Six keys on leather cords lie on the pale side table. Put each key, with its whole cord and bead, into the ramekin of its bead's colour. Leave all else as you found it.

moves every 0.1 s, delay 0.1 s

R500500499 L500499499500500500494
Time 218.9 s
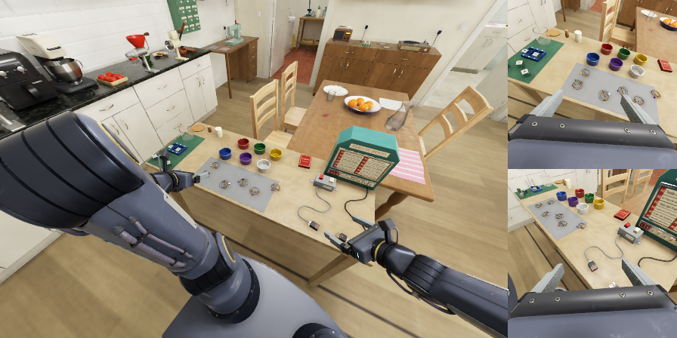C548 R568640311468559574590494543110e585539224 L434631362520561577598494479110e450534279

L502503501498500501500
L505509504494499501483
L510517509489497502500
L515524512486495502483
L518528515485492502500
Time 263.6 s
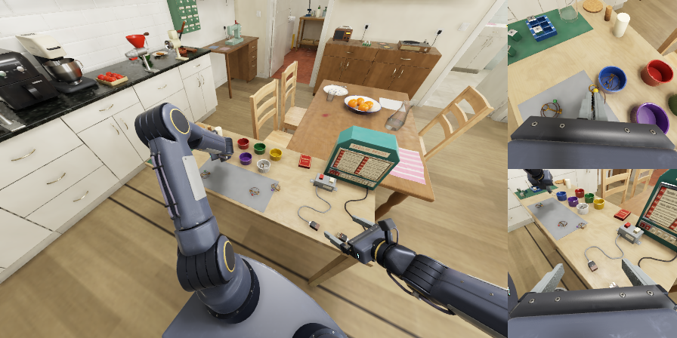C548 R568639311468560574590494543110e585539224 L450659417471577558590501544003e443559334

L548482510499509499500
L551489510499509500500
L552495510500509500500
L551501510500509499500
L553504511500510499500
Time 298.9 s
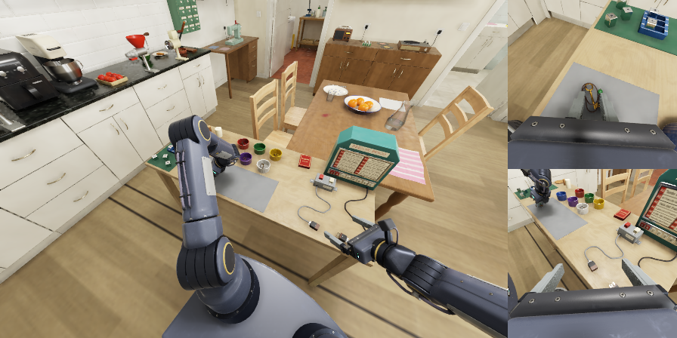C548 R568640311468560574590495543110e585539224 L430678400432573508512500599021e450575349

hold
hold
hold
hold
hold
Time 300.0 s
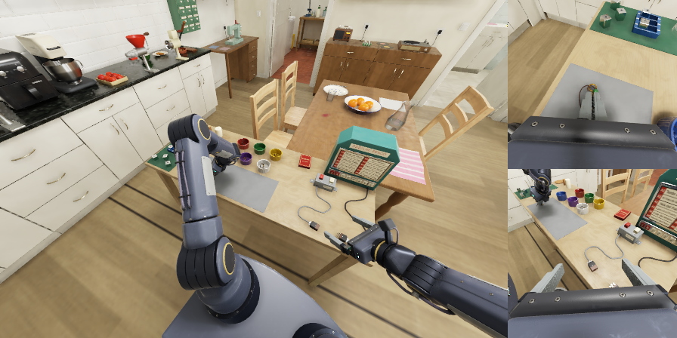C548 R568640311468560574590495543110e585539224 L432675401433573512519500598003e451572347

L533478522499519499500
L536481524499519499500
L537485524499519499500
L539487525500520499500
L538489524500520498500
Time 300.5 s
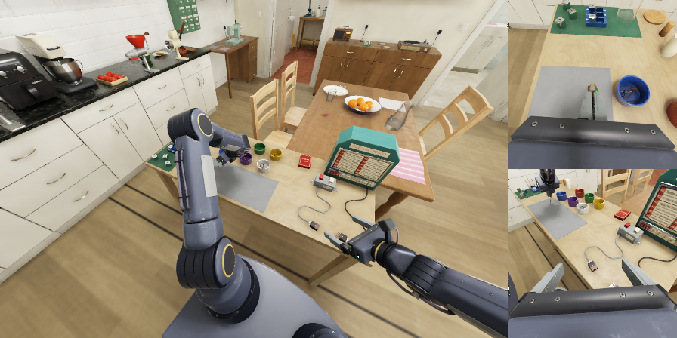C548 R568640311468560574590495543110e585539224 L450664414442575532551502586003e455567344

L539491524499520498500
L539493524499519499500
L540494525500519499500
L540495525500519499500
L540497524499520498500
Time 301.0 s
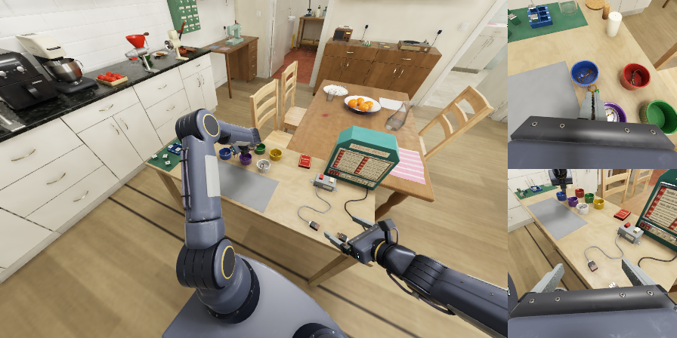C548 R568640311468560574590495543110e585539224 L471660428459577549579502562003e459569346

L540498523499520498500
L539500523500519499500
L539503522500518499500
L536506521499518499500
L528507516500515499500
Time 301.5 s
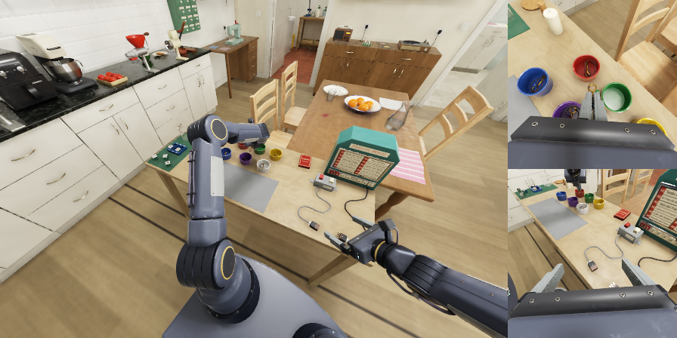C548 R568640311468560574590495543110e585539223 L493661441481579559596501530003e463577351

L518506510500510499500
L509503504
hold
hold
hold
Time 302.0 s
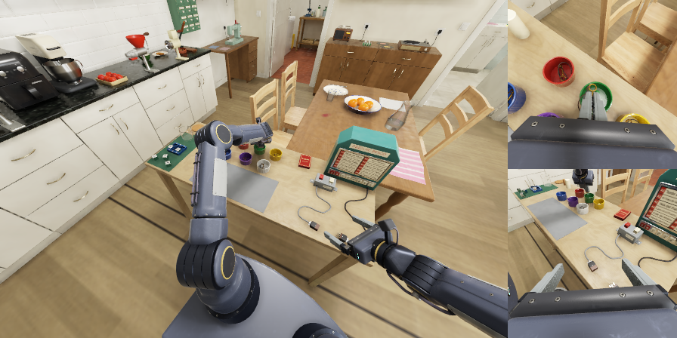C548 R568640310468560574590495543110e585539223 L502664447491579560599500514003e465583354

hold
hold
L499499499
hold
hold
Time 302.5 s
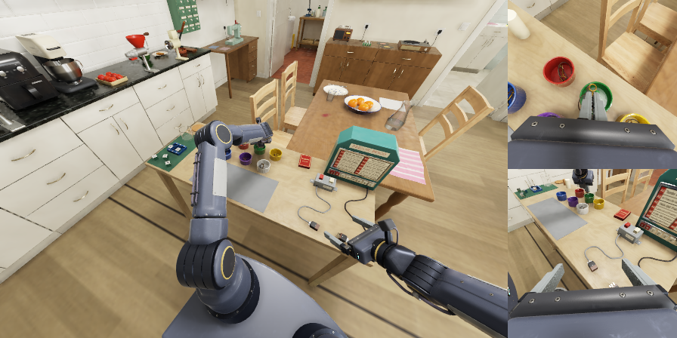C548 R568640310468560574590495543110e585539223 L502663447491579560599500514003e465583354

hold
hold
hold
L504505501
L507511503
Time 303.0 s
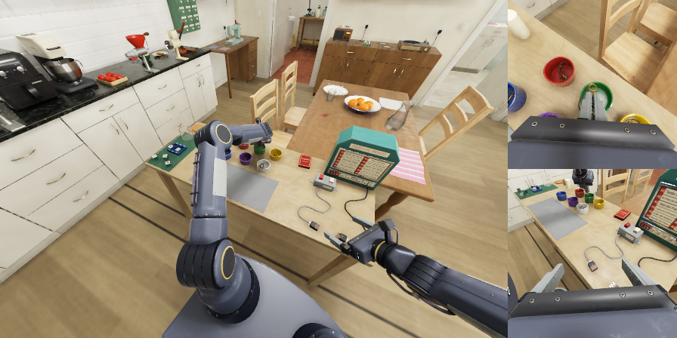C548 R568640310468560574590495543110e585539223 L502663447491579560599500514003e464583354

L505515503
L502516501
L500516499
L500512499500500500512
L500507499
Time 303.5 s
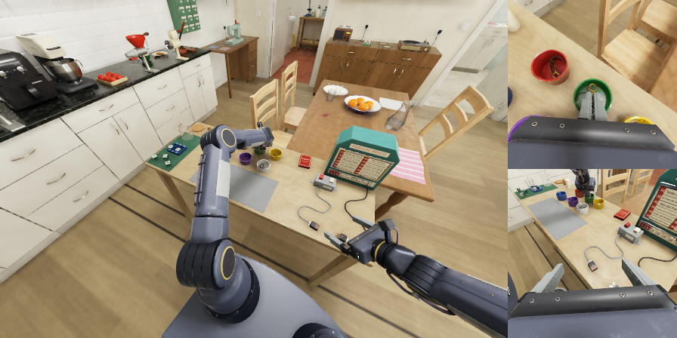C548 R568640310468560574590495543110e585539223 L504672448491579560599500514003e467589357

hold
hold
hold
hold
hold
hold
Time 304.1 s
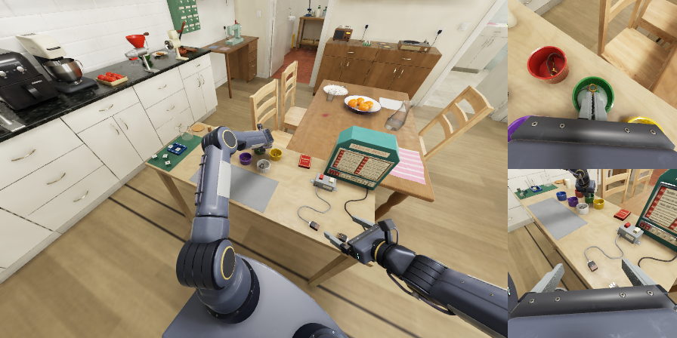C548 R568640310468560574590495543110e585539223 L504674448491579560599500514003e468590357

hold
hold
hold
hold
hold
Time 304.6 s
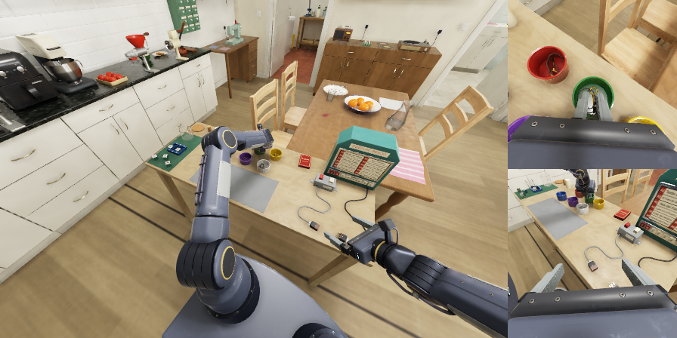C548 R568640310468560574590495543110e585539223 L504674448491579560599500514015e468590357

hold
hold
hold
hold
L501490492
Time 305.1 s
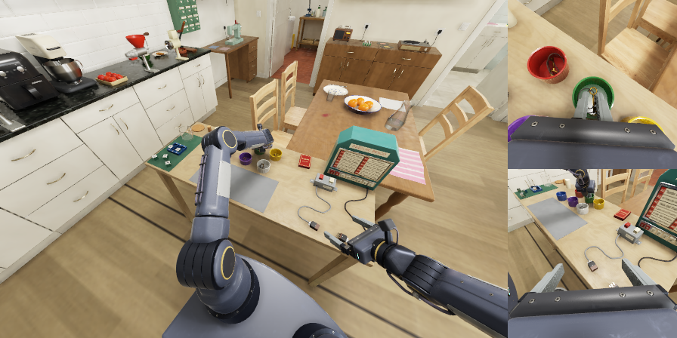C548 R568640310468560574590495543110e585539223 L504674448491579560599500514015e468590357

L501481485501501500517
L498473478501503500500
L494469472500505500540
L488465467500507500540
L483465463500508499540
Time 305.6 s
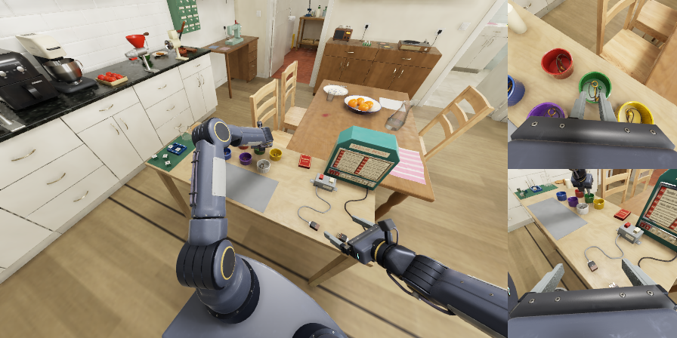C548 R568640310468560574590495543110e585539223 L503663439494579561600500510030e463577352

L480465461501508500500
L479467460501508500500
L479470460500509500500
L479474461500508500500
L482482468500506500500
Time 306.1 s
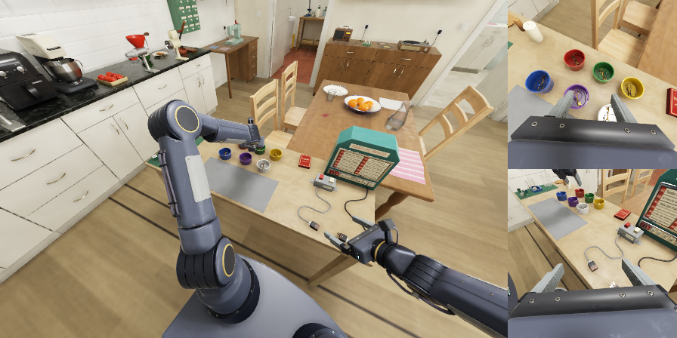C548 R568640311468560574590495543110e585539224 L493646419504578563600500494070e449556333

L488491477500505500500
L494497488
hold
hold
hold
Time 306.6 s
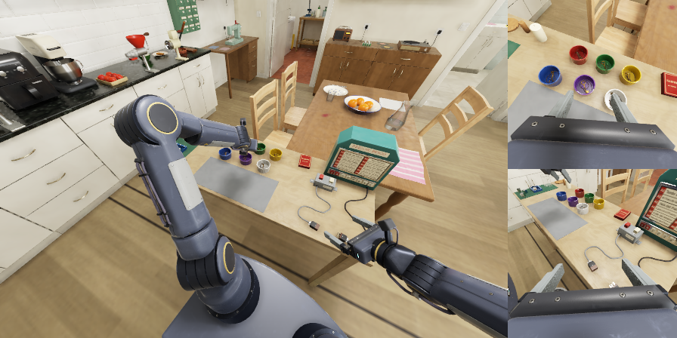C548 R568640311468560574590495543110e585539224 L487641409508578563599500487070e444549322

hold
hold
hold
hold
hold
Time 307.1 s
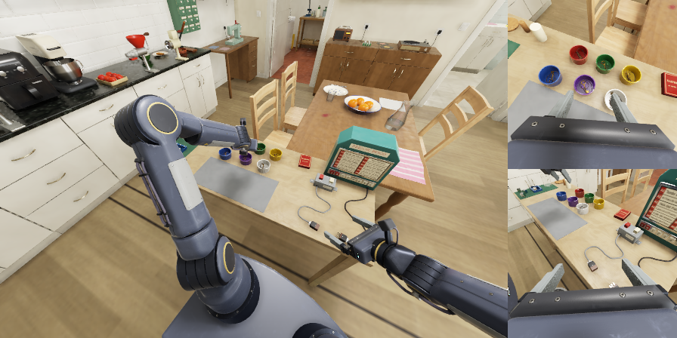C548 R568640311468560574590495543110e585539224 L487641409508578562599500487070e444549322

hold
hold
hold
hold
hold
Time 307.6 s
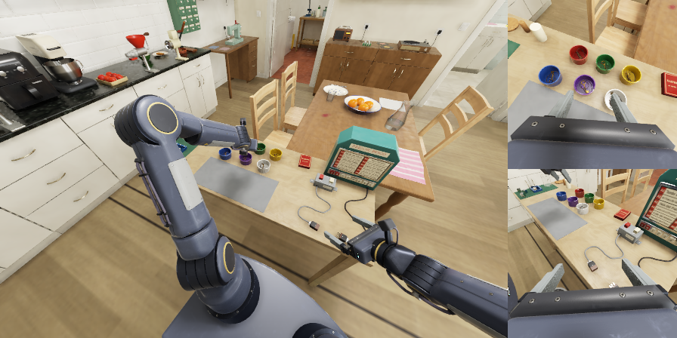C548 R568640311468560574590495543110e585539224 L487641409508578562599500487070e444549322

done
